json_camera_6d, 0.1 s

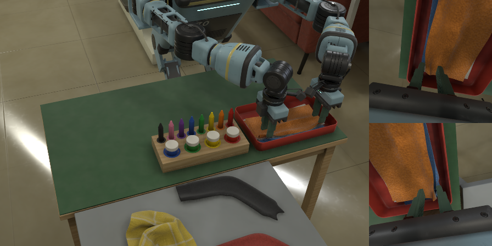R 263 22 1367, -2 75 66, 35 63 -70, 26. L 444 -23 1421, -2 75 66, -35 -63 69, 26. Base. Camera 1731, 1 -75 -67
{"right": {"position": [0.263, 0.022, 1.367], "rotation": [0.937, -0.218, 0.273, 0.349, 0.627, -0.697], "gripper": 0.026}, "left": {"position": [0.444, -0.023, 1.421], "rotation": [-0.936, 0.218, -0.275, -0.350, -0.629, 0.694], "gripper": 0.026}, "base": [0.000, 0.000, 0.000]}

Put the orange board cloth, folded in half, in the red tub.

{"right": {"position": [0.261, -0.004, 1.349], "rotation": [0.939, -0.218, 0.267, 0.344, 0.627, -0.699], "gripper": 0.031}, "left": {"position": [0.443, -0.048, 1.403], "rotation": [-0.936, 0.219, -0.276, -0.351, -0.629, 0.693], "gripper": 0.030}, "base": [0.000, 0.000, 0.000]}
